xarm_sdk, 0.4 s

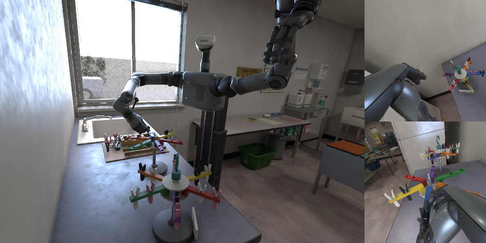R 480 -18 180, -68 26 -69, 46 88 -11, 11, tips 18 27 107, 25 63 109, 6 45 65, -14 43 58. L 441 606 580, 0 0 -100, -100 0 0, 96, tips 17 13 122, 29 -106 123, 6 -107 125, -18 -107 121. Base. Camera 1023 818 535, -67 -69 -28, -73 68 6
right.set_servo_cartesian([480.4, -18.4, 180.2, -170.8, -46.0, 146.0])
right.set_gripper_position(95)
right.move_thumb(17.5, 26.7, 107.3)
right.move_index(25.4, 62.9, 109.3)
right.move_middle(5.6, 44.8, 65.4)
right.move_ring(-13.5, 42.7, 57.7)
left.set_servo_cartesian([440.7, 606.1, 579.7, 180.0, 0.0, -90.0])
left.set_gripper_position(850)
left.move_thumb(16.9, 12.6, 122.0)
left.move_index(29.1, -106.0, 123.5)
left.move_middle(5.6, -106.9, 124.6)
left.move_ring(-18.0, -107.0, 121.0)
base.move(0.0, 0.0, 0.0)

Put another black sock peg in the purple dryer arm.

right.set_servo_cartesian([498.5, -25.9, 200.0, -170.3, -45.6, 145.7])
right.set_gripper_position(93)
right.move_thumb(17.5, 27.2, 107.3)
right.move_index(25.3, 62.5, 109.1)
right.move_middle(5.6, 44.8, 65.5)
right.move_ring(-13.5, 43.4, 57.0)
left.set_servo_cartesian([440.6, 606.3, 579.6, 180.0, 0.0, -89.9])
